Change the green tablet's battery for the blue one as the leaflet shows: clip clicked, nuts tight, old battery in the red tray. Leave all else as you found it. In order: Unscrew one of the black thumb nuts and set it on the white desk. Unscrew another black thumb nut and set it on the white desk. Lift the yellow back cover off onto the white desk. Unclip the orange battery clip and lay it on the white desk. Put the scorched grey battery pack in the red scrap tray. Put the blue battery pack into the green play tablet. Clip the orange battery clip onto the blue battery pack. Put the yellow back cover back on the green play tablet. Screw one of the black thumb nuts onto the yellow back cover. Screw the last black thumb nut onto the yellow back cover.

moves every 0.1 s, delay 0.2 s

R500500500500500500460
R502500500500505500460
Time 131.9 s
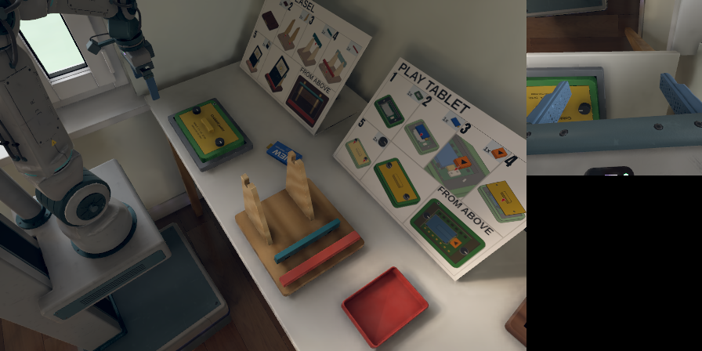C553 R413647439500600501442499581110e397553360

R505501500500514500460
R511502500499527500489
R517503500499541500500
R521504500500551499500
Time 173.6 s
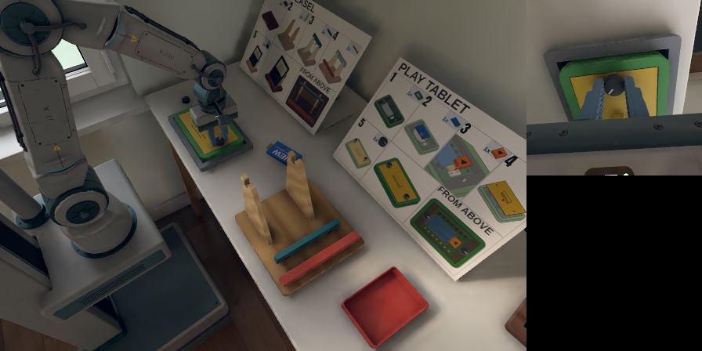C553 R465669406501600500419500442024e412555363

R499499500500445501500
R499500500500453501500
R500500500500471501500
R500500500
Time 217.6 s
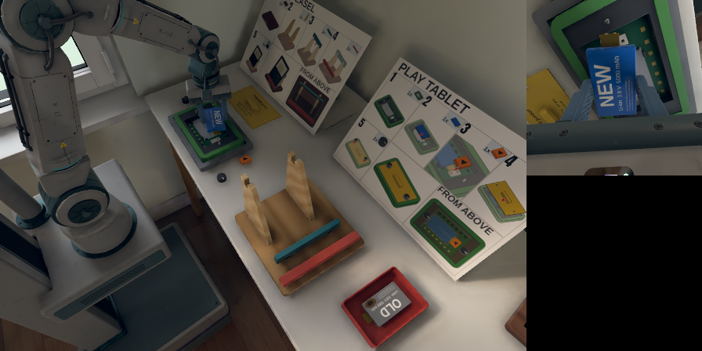C553 R459664424501600500405501470051e413556367

R493507503501492501500
hold
hold
R501499500500500500500
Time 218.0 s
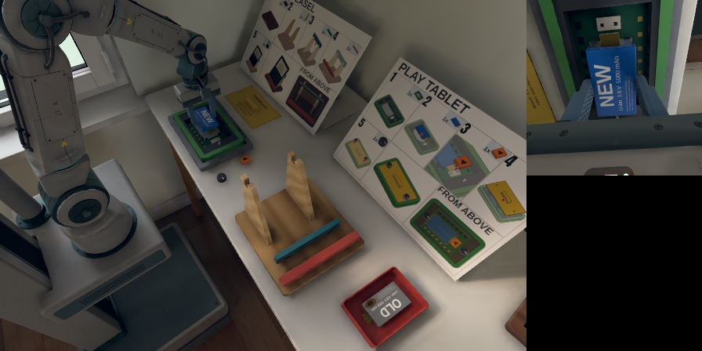C553 R452667426500600501415500447051e412556368

hold
R500505500
R500512500
R500515500499499500500
R500514500
R500511500
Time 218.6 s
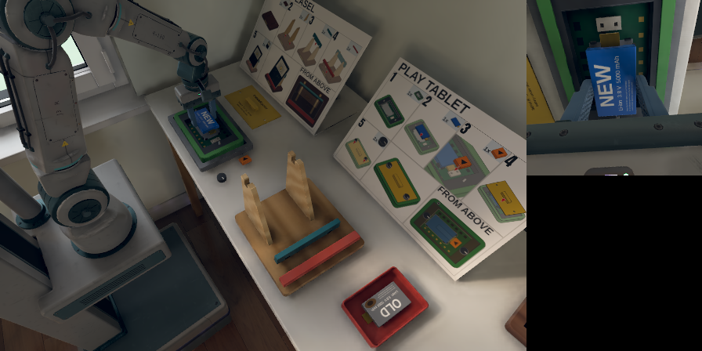C553 R453669426500600501415500447051e413557368

R500509500
R500505500
hold
hold
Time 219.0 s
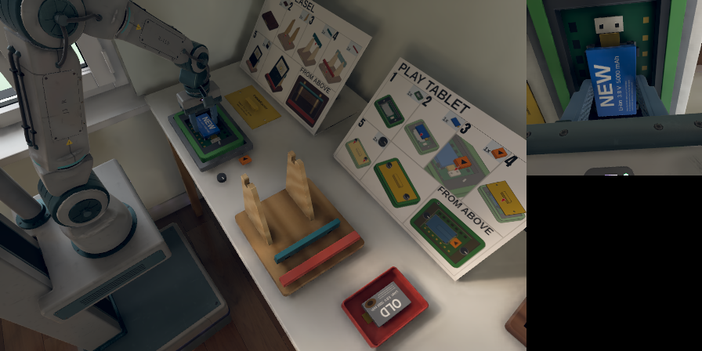C553 R453674427500600500416500446051e416558371

R500500500500500500510
R500500500500500500509
hold
hold
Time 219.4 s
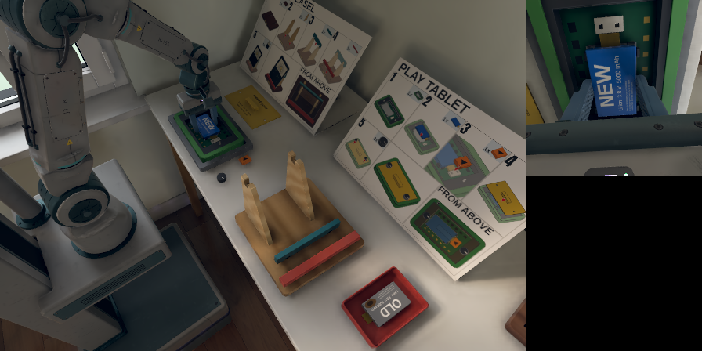C553 R453674427500600500416500447056e416558371

R500498499
R500492499
R502483497
R509476492499500499500
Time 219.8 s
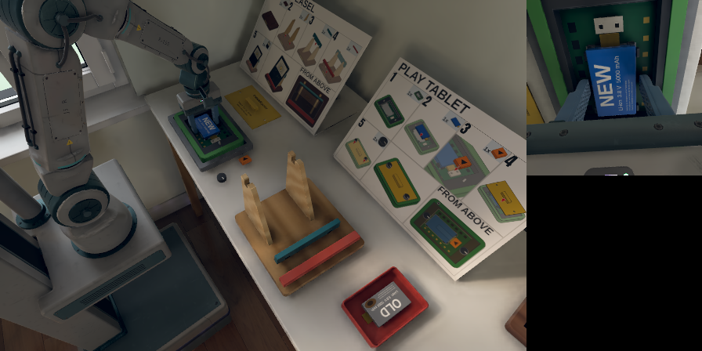C553 R453674426500600500416500447060e416558371

R518476481496500498500
R531485468494501497500
R541494458493501496500
R545499453492500495500
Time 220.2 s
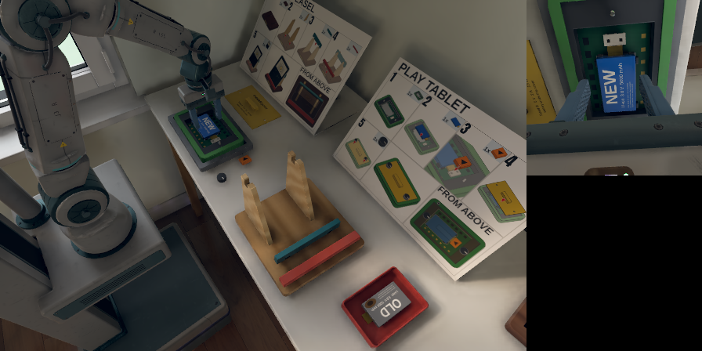C553 R458665421502600497416500447060e412556367

R544501454491500495500
R540505459492500495500
R533510467494500496500
R520515479496500497500
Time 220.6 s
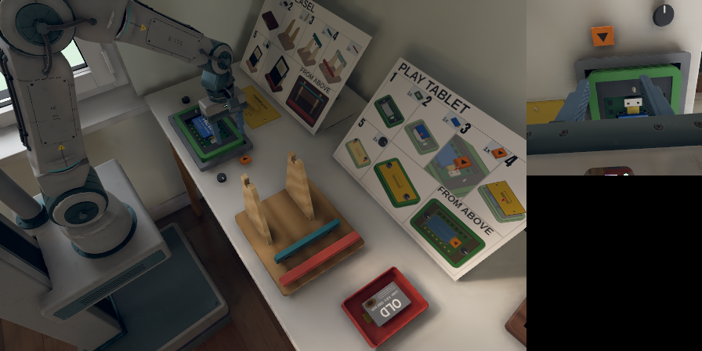C553 R478665402509598485415500447060e417557365

R510515490
R503509497
hold
hold
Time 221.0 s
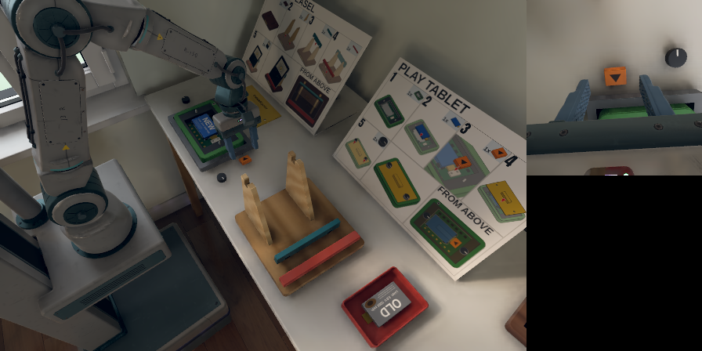C553 R483670396512598482415500447060e421558366

hold
R500507499500500500483
R500513498e505503508
R501517497
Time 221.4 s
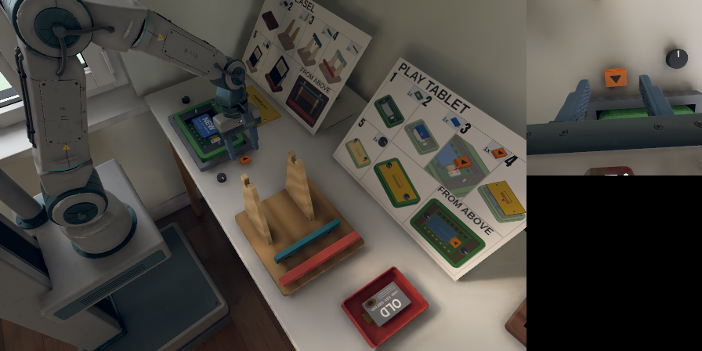C553 R483670396512598482415500447059e421558366

R501515497
R500510498
R500504499
hold
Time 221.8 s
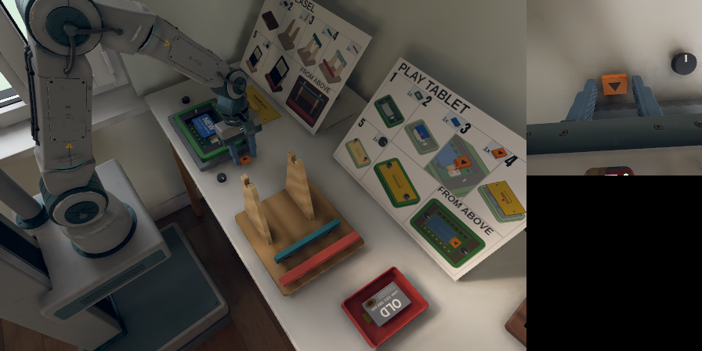C553 R484677395512598482415500447043e424560369

hold
hold
R500500500499500500460
R500500500499500500460
R500500500500500500471
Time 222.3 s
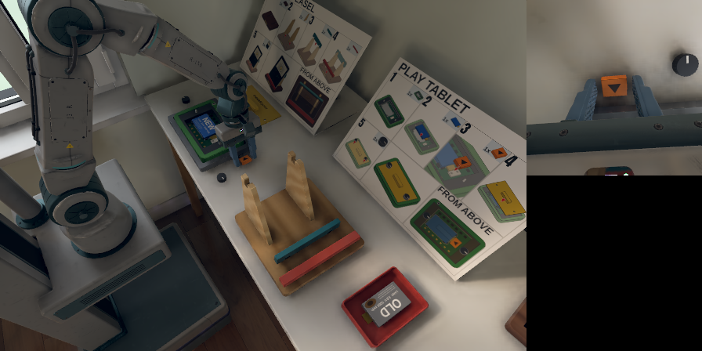C553 R484677395512598482415500447043e424560369

hold
R500496500
R500491501
R497481503501500501500
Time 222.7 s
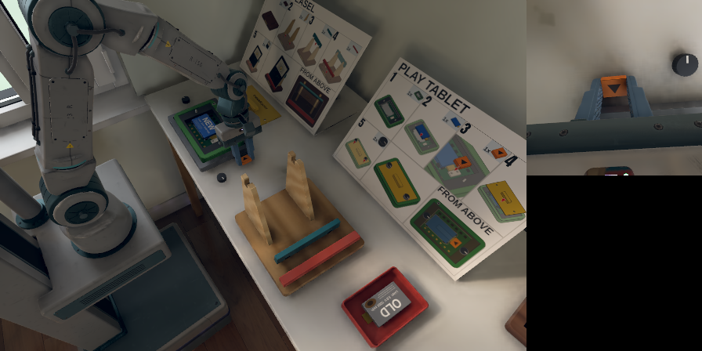C553 R484677395512598481415500447029e424560369

R492472507504500502500
R481470516507500504500
R468477527509500506500
R460488534509500506500
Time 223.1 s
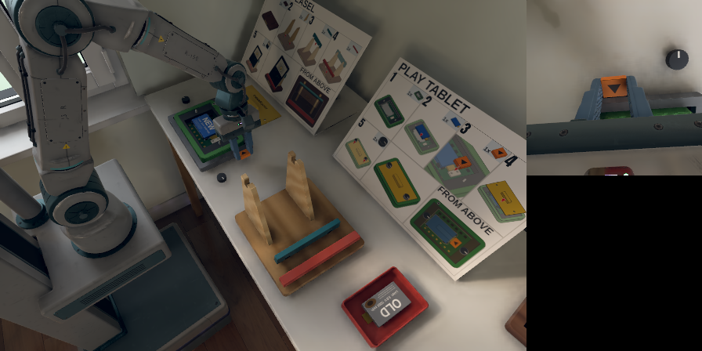C553 R482670396511598483415500447029e420558366

R458496534509500506500
R465502528507500505500
R477506519505500503500
R488507510
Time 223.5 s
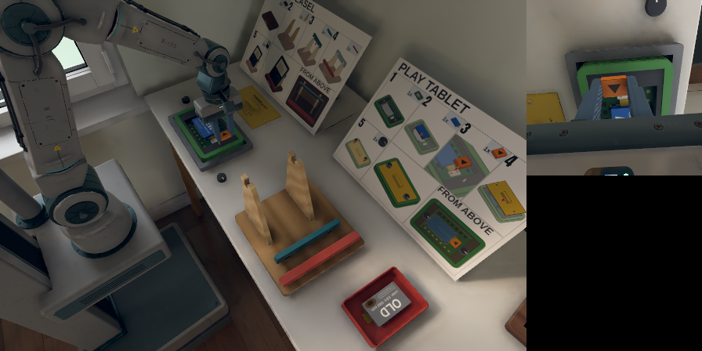C553 R468664408503600495415500447029e412555363

hold
R499502501
R500501500
hold
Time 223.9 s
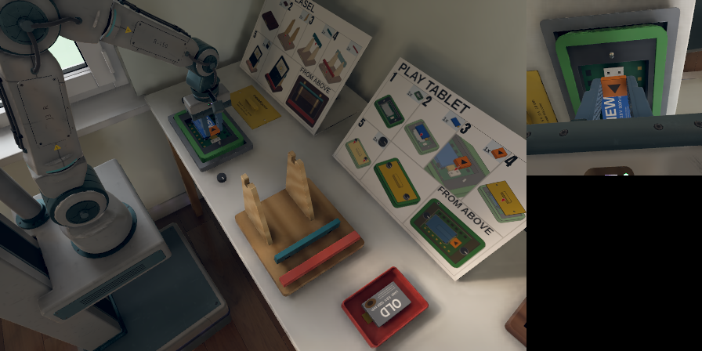C553 R461666413500600500415500447029e411555363

hold
R501506500
R501513500
R500516499
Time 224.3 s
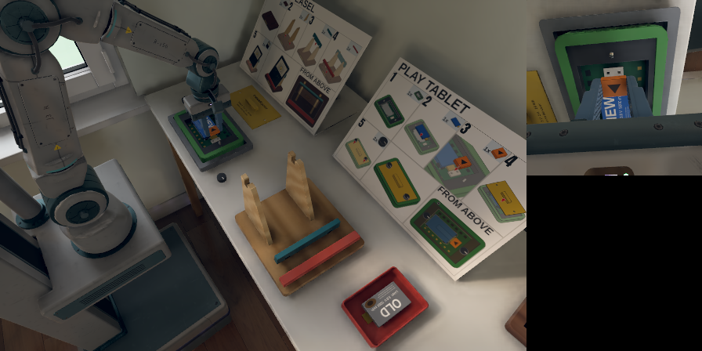C553 R461667413500600500415500447029e411555363

R500513499
R500510500
R500507500
R500504500
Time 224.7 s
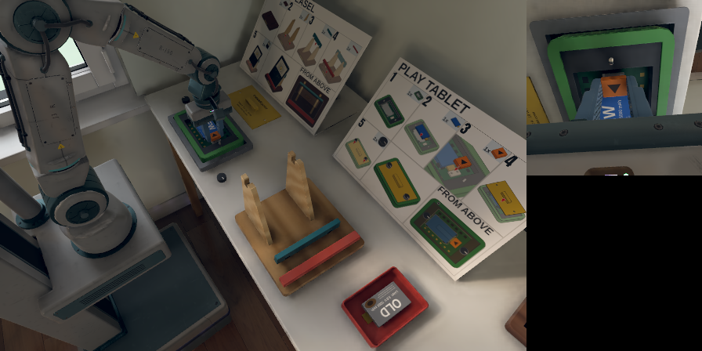C553 R461672413500600500415500447029e414556366

hold
hold
R500503500
R500505500
R500507500
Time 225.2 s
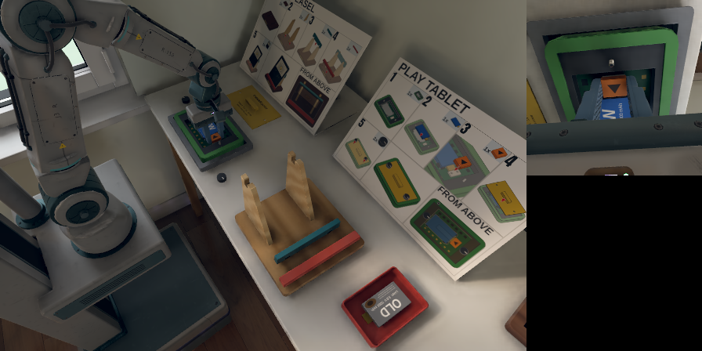C553 R461673413501600500415500447029e415556366

R500508500
R500508500500500501500
R500506500
R500503500
R500499500
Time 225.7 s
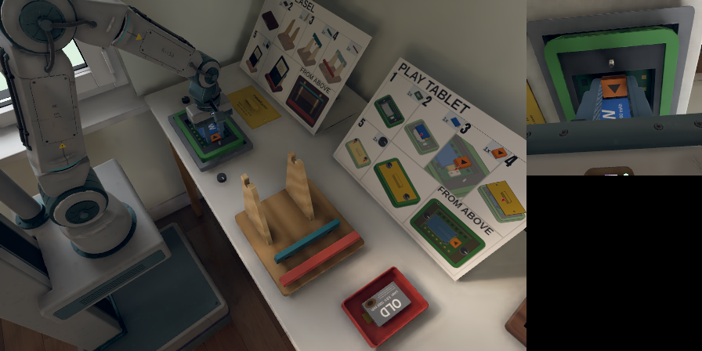C553 R461673413501600500415500447029e415556366

R500498500
hold
hold
R500498500501500500535
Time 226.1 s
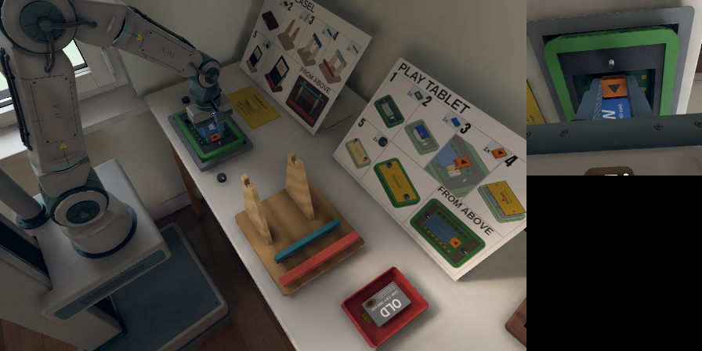C553 R461673413500600499415500447029e415557366

hold
hold
hold
R500497500
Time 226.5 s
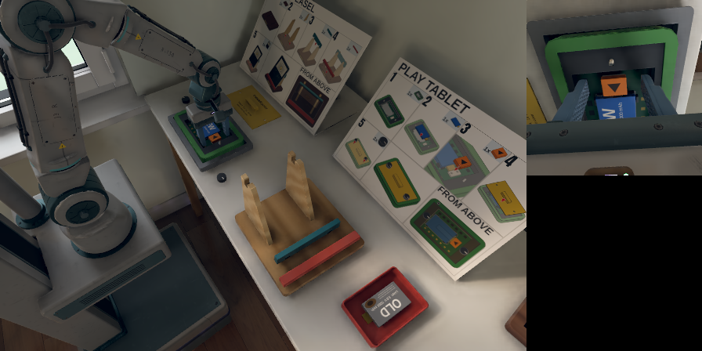C553 R461673413500600500415500447064e415556366

R500490500
R504483504
R512479511
R523483522
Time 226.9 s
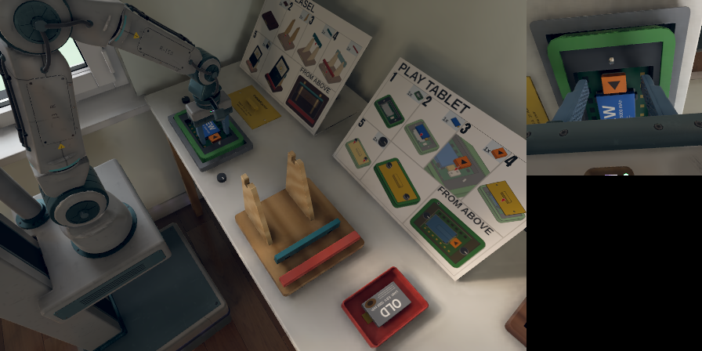C553 R462669413500600500415500447064e413556365

R535491534
R543498541
R545501544
R543501541
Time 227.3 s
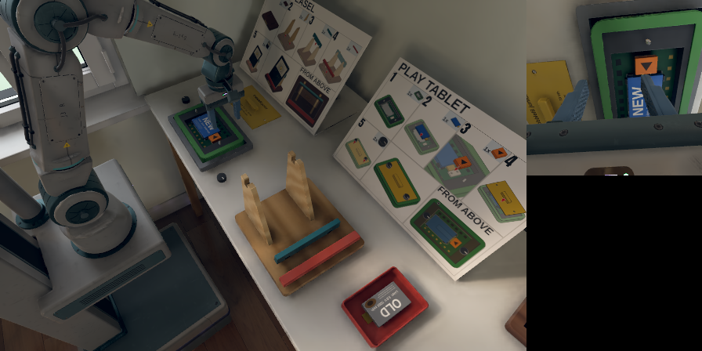C553 R472664423500600500415500447064e418558368

R540501539
R532503531
R521507521
R511508510
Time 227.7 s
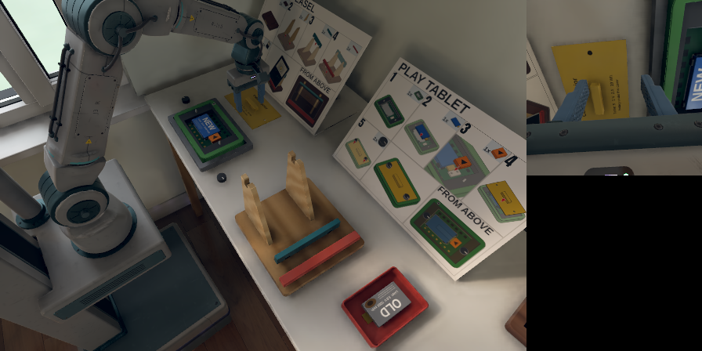C553 R488665440500600500415500447064e433567381

R505505504
hold
hold
hold
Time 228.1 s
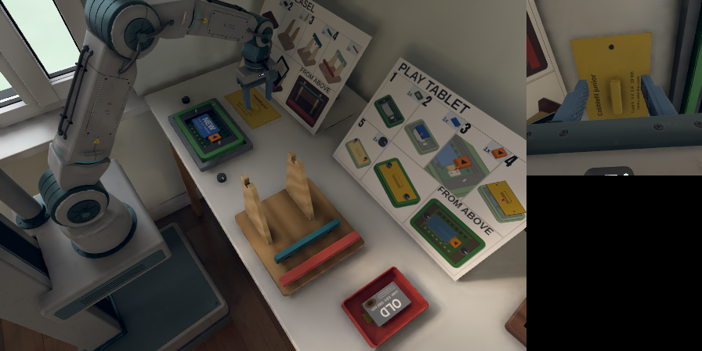C553 R492667444500600500415500447064e438572386

R496503506500500500470
R492506513
R487512522
R486517524
R490520517
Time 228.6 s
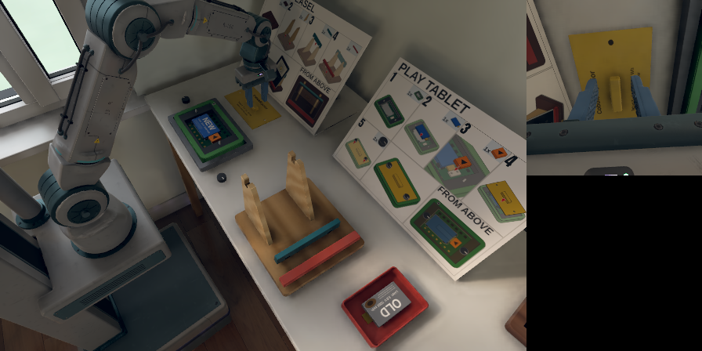C553 R490669448500600500415500447034e438573388

R496519507
R500512500
hold
R500500500
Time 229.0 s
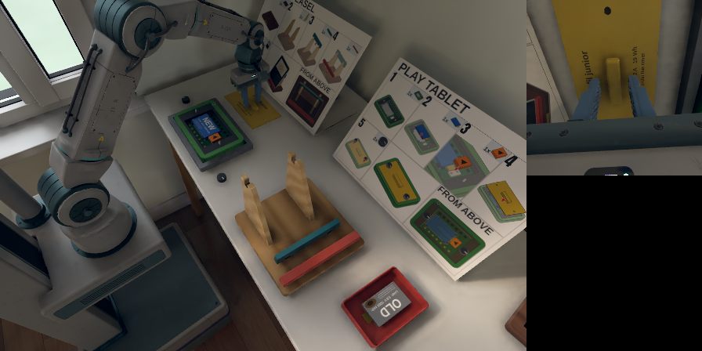C553 R487676453500600500415500447034e439576392

hold
hold
R500499500500499500466
hold
R500500500500500500500
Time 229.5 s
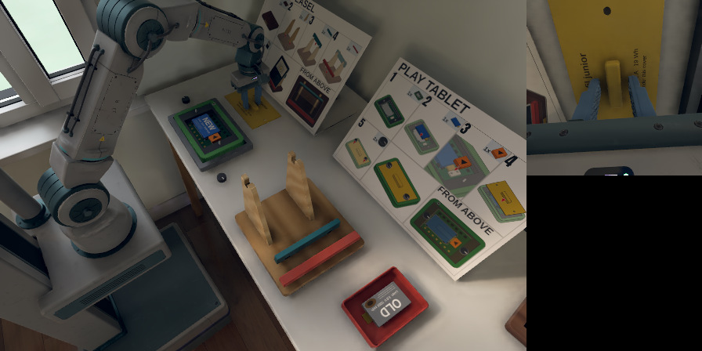C553 R487677453500600500415500447025e439576392

hold
R500497500
R500490500
R498480496
R495471490
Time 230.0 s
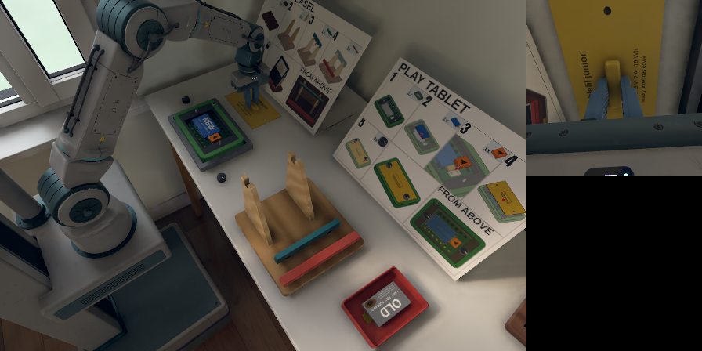C553 R487676453500600500415500447015e439576392

R488471478
R479477464
R472486453
R470493448
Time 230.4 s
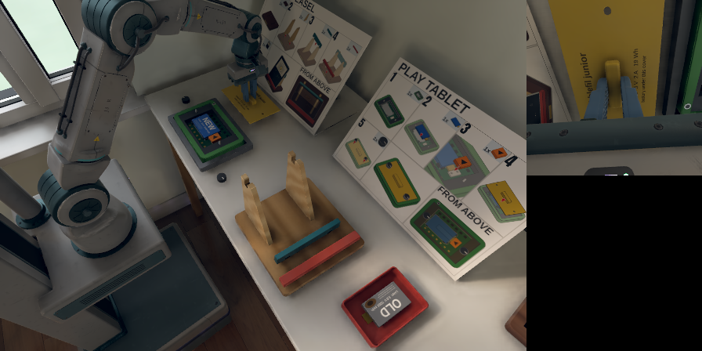C553 R485667449500600500415500447015e435571387

R471498449
R473500453
R478501462
R485502473
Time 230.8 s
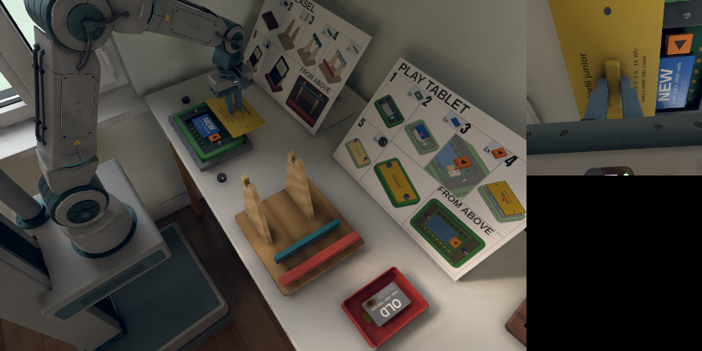C553 R474663429500600501415501447015e423560373

R491502485
R496501494
hold
hold
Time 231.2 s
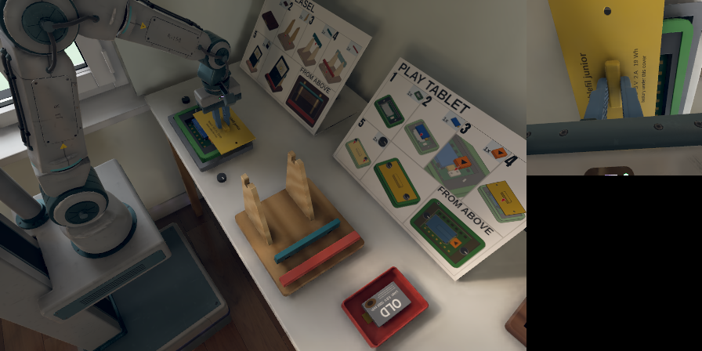C553 R467664417500600500415500447015e415556366

hold
R494500503
R487501506
R479502511500499500500
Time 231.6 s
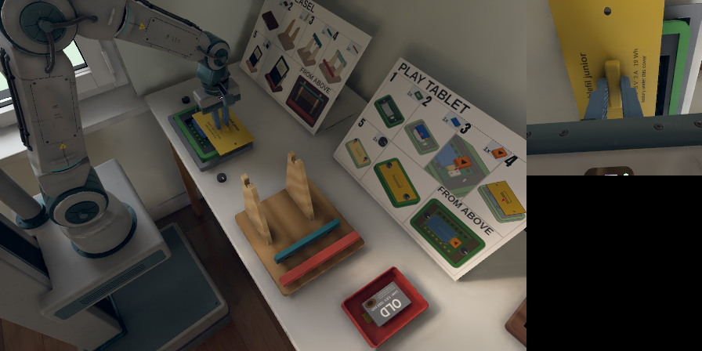C553 R467664417500600500415500447015e415556366

R475503513
R478505512
R484507508
R492508504
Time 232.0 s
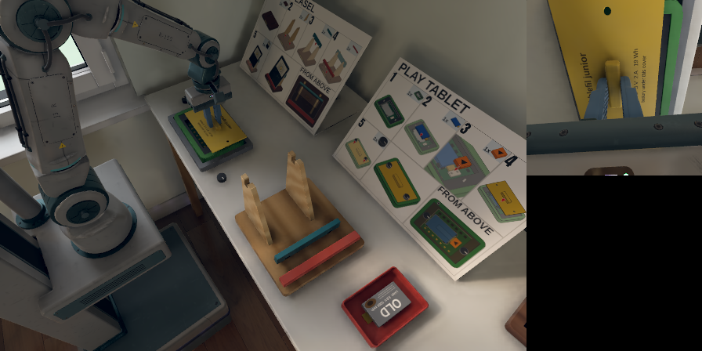C553 R460665421500600500416500446015e413556366

R496508502
R499506500
R499503500
R500501499
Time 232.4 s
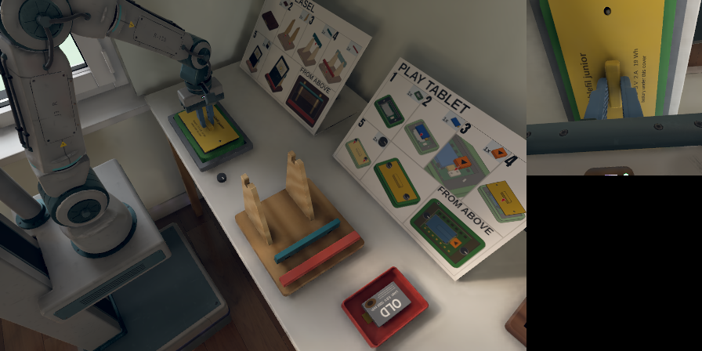C553 R455668423500600500416500446015e413556367

hold
R502501499
R502501500
R501501501
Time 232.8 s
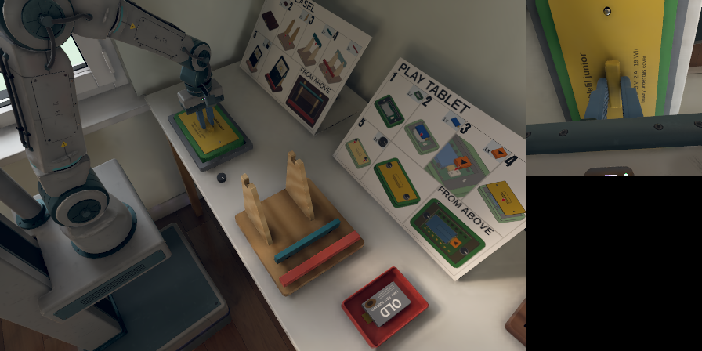C553 R455669423500600500416500446015e413556367

R500501502
R499502501
hold
R500501499
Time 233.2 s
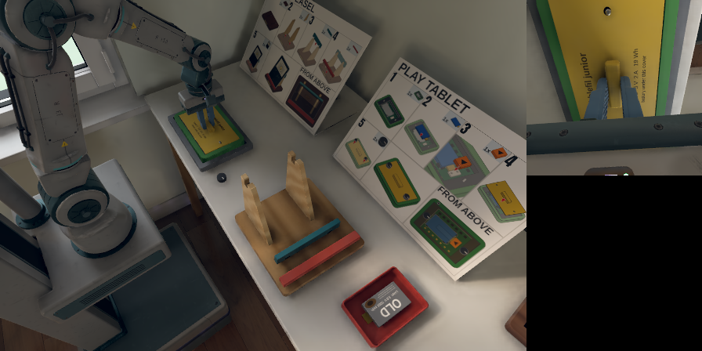C553 R455670423500600500416500446015e414557368

hold
hold
R500500500500500500523
hold
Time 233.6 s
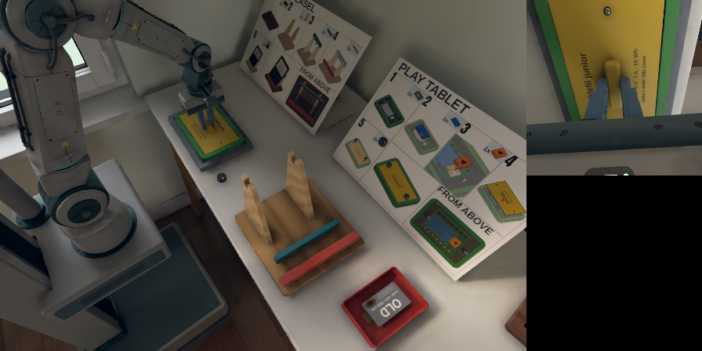C553 R455670423500600500416500446015e414557368

hold
hold
R500496500
R500490500
R502484492500497500500
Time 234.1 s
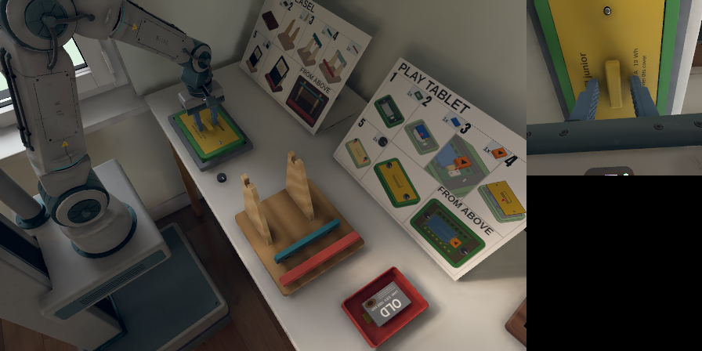C553 R455670423500600500416500446038e414557368

R506481478500493500500
R511484462500488500500
R514491448500484500500
R517498440500482501500
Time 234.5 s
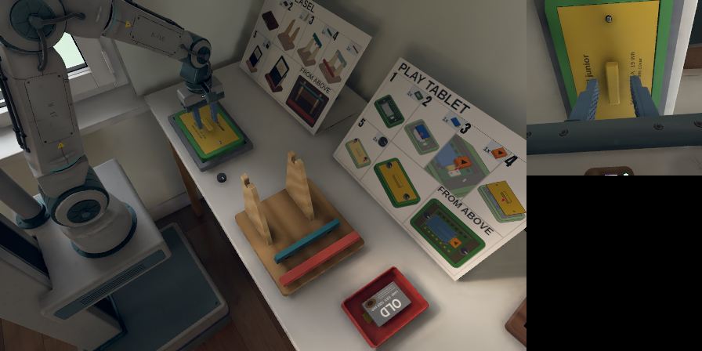C553 R456665419500600500418500443038e410555364

R517500438500481500500
R517504441499481500500
R514511447499483500500
R511517461499487500500
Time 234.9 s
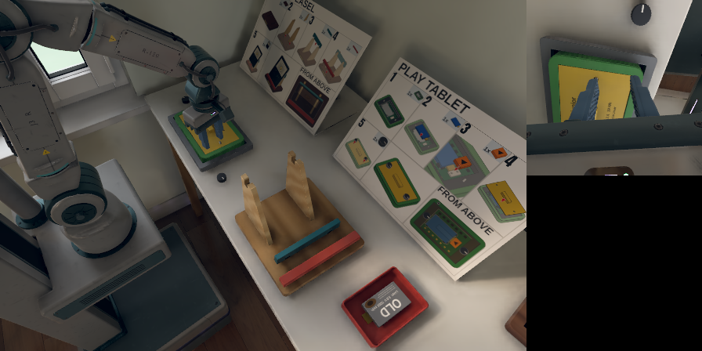C553 R463663397500600501434500425038e405553356

R506520478500491500500
R502516492
R501509498
hold
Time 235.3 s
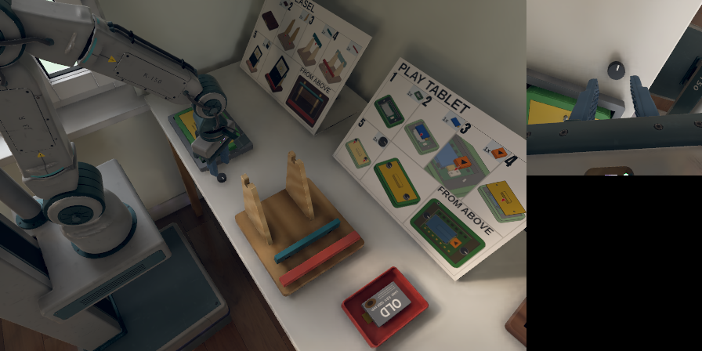C553 R468668381500600500450500414038e406553354

hold
R500500500
hold
R500503500
R500509500
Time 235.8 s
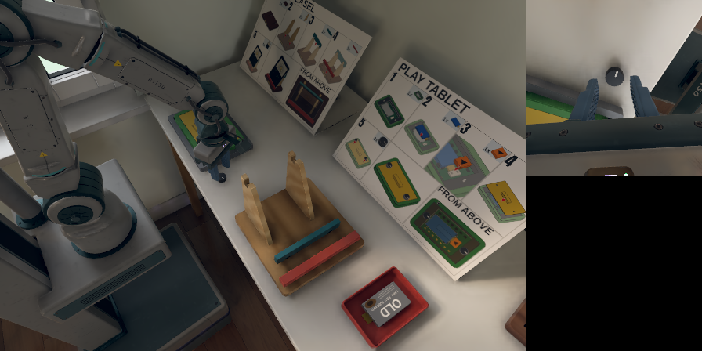C553 R468671380500600500450500413038e408554354

R499514500
R499516500
R500512500
R500507500
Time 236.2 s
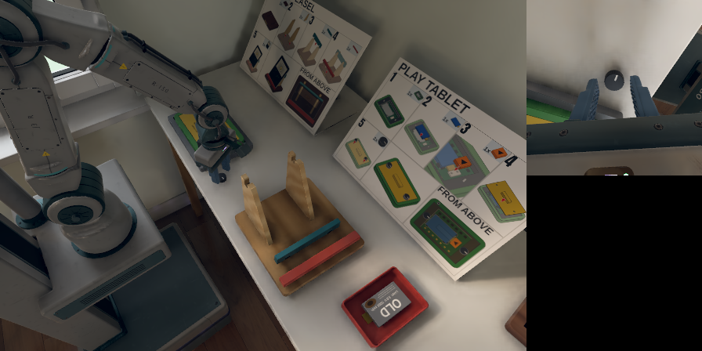C553 R468675380500600500450500413038e410554355

hold
hold
hold
R500500500500499500462
hold
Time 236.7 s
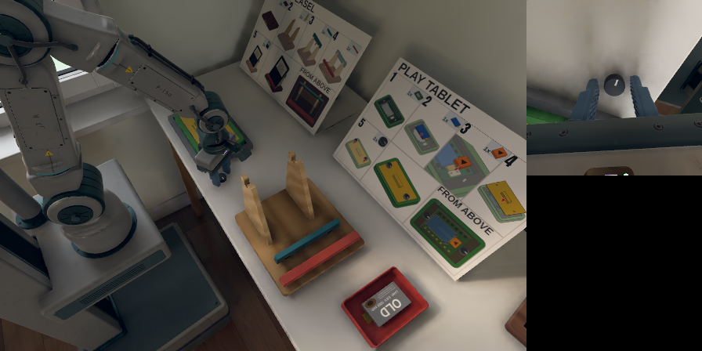C553 R468677380500600500450500413038e413555356

R500500500500500500500
hold
R500496500
R500490500500499500500
R500481502500496500500
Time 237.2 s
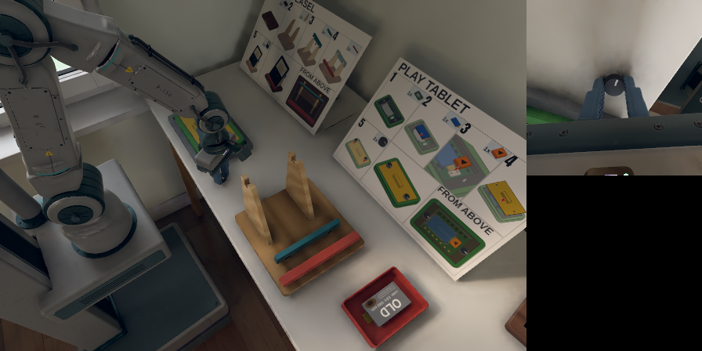C553 R468677380500600500451500413024e413555356

R500471507500490500500
R499468519500484500500
R497472536500478500500
R497483547500475500500
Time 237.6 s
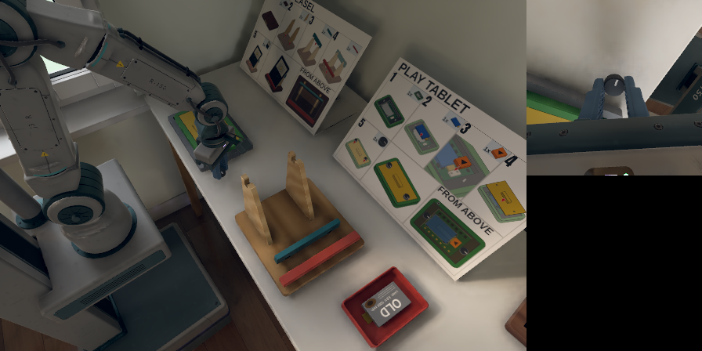C553 R468670381500600500456500410024e408554354

R497492550500477500500
R497499542500482500500
R497502530500489500500
R498503517501494500500
